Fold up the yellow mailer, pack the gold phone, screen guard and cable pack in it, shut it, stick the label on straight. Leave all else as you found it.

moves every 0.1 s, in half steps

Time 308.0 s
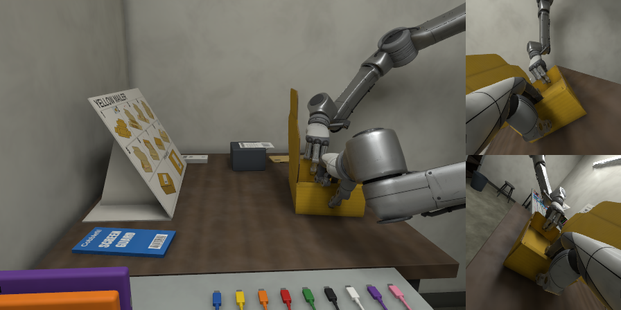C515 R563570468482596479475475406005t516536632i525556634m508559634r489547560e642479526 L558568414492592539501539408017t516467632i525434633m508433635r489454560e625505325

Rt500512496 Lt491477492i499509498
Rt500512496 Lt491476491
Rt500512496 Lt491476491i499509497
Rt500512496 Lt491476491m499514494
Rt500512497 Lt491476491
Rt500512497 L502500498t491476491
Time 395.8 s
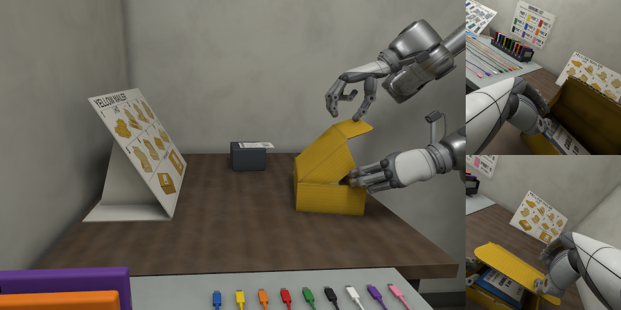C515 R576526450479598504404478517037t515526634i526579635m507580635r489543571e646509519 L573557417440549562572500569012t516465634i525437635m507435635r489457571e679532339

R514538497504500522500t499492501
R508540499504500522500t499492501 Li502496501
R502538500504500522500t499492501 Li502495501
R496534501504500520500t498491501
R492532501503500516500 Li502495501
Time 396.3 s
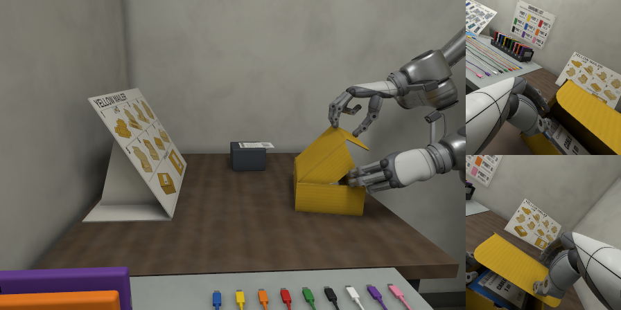C515 R576535449461592507410460516043t514521634i526579635m507580635r489543571e653514521 L573557418440549563572500569014t516465634i525435635m507433636r489457571e679532339

R487528505
R483524505500500498500e494496503 Li502496501m498495502
R477522506498500488500e484490501 L498506498
R474520505497500482500t500505499i500498500m500498500 Li501496501m498496502
R475516507496500476500t501512498i500495499m500496499r500500498
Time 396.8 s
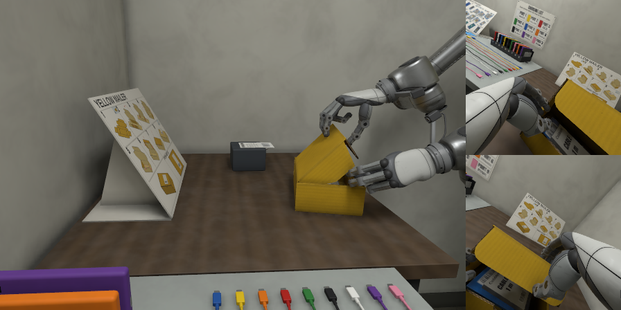C515 R571540450468595505407468517047t513517634i526580635m507580635r489543571e652513521 L573557418439549563572501569015t516465634i526434635m507433636r489457571e678532339

R475512507495500474500t501511498i500496499r500500497 Li501496501
R479510506496500476500t501510499r500500497 Lm499496502
R483510505496500480500t500509499r500500497 Lm499497502
R491508504498500488500t500508499r500501497
R496504501 Li500498501
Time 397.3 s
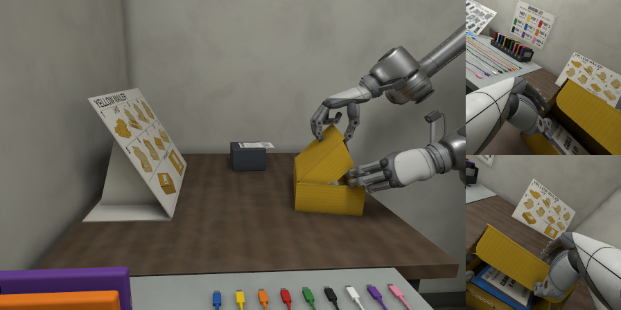C515 R568542451484599502403484518043t513519634i526578635m507579634r489544566e647510519 L573557417439549563572501569015t516465634i526433636m506433636r489457571e678532339

hold
Rt500508499 Li500499500m499497501
Rt500508499 L500506500
Rt500508499 L505504503i499500500
Rt500508499 L511500506500498498500
Rt500508499 L516494497i500502500m500499501
Rt500508499 L515492481m500502500
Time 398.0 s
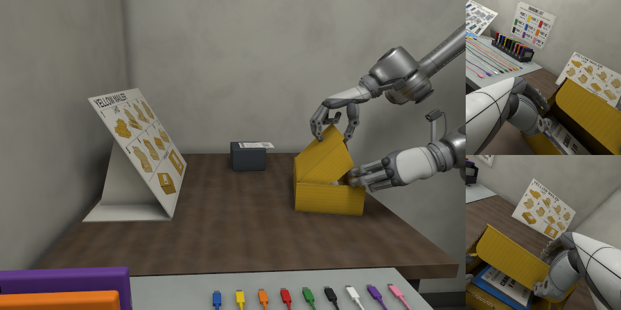C515 R567542451484599502403484518043t513520634i526578635m507579634r489544566e647510519 L574557418439550562571500570017t516465634i525433636m506431637r489457571e680533339

Rt500508499 L512490465m500502499
R502504502t500508499 L508492456m501503499e509486460
R509510504501498506500t500508499 L505490450497504496500m501502499e498478447
R516518509503498516500t499507499 L501488451492508491500e489472441
R520526509504500522500t499507499 L500486457486514488500e475466440
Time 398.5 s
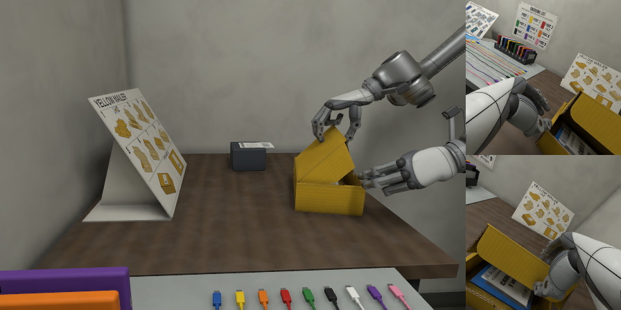C515 R569543451478598503404478516042t514520634i526579635m507579634r489544566e650511521 L576554406443553562573500568015t516465634i526434636m507434636r489457571e681528327

R521528504505500526500t499507499i499497500e530518509 L500486467484516489500e465462443
R521532502507500527500t499507499 L499492484488510492500
R518534501505500530500t499506499 L499496496
R516536501505502530500t499506499
R514532501505500526500t499506499
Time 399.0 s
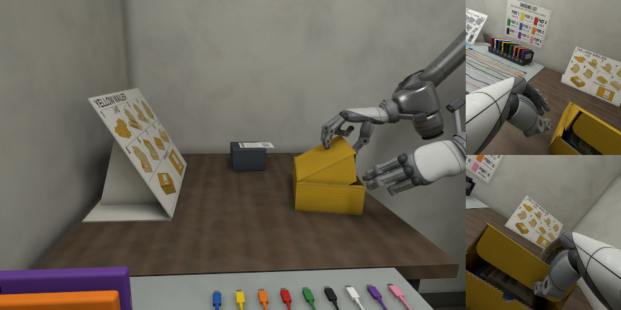C515 R573550451454588508413453515042t514521634i526578635m507579634r489544566e659518522 L576553401451562562578500562015t516465634i526434636m507434636r489457571e677523319

R509522502503500516500t499506499
Rt499506499
Rt499506499
Rt499506499
R501502504500500498500t499505500i500498500
R511504502498500490500t500502500i500499500m500499500
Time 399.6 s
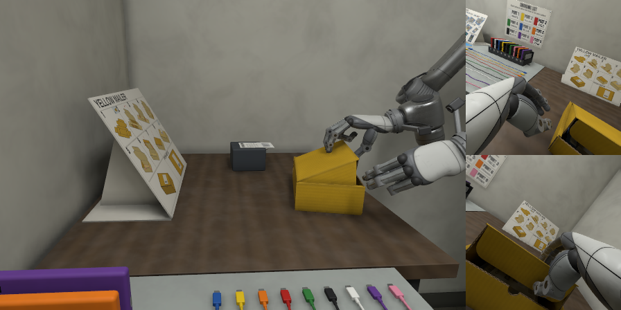C515 R574552451448585509417447515043t514520634i526579635m507579635r489544566e661519522 L576553401451562562578500562015t516465634i526434636m507434636r489457571e677523320

R518506499496500480500t500499500i500501500m500501500e496496503
R520506498495500472500e492494503
R518504499494500469500e490494500
R516506499494500469500t500500499i500499500m500498500e489494498
R514508499495500472500t500497500i500502500m500500499
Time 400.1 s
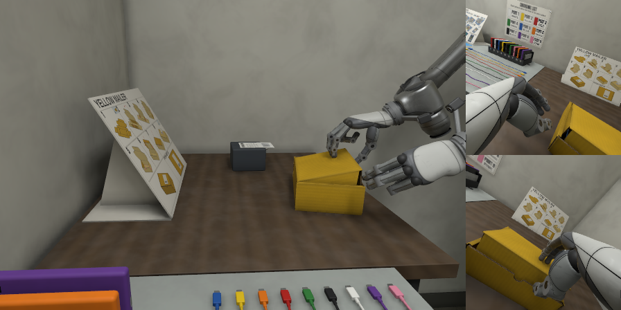C515 R579555451469595505406469516047t513519634i526581635m507584635r489544566e660518522 L576553401451562562578500562015t516465634i526434636m507434636r489457571e677523320

R514510497496500476500t499494500i500507500m500504499r500500502
R514512497496500480500i500509500m499505500r500499503
R512512498497500484500i500507500m499504500r500499504
R510512500498500488500r500499503
R506512501i500499500r500500502
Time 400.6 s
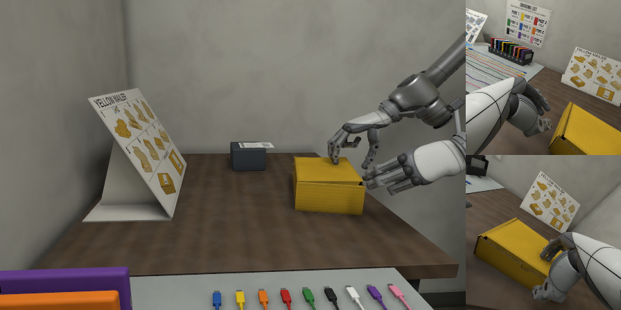C515 R582558450486599502402485517062t513513634i526591635m507592635r489543570e659518521 L576553401451562562578500562015t516465634i526434636m507434636r489457571e677523320

R504514501
R504512501m500497501r500500501
R502508502
Ri500498500m500496501
hold
